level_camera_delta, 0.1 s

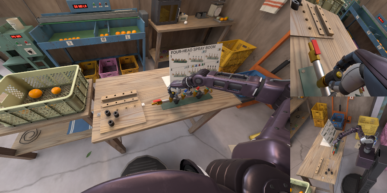R 174 468 387, 1 100 0, -76 1 65, 22, tips 13 22 104, 20 57 105, 5 57 105, -8 34 51, -18 33 46. Base. Head -9 52. Camera 574, 0 79 61, 100 0 0

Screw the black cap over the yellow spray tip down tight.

R500500500500537500485t502520493i498487496m500489495r500500500l501501499 B500500500
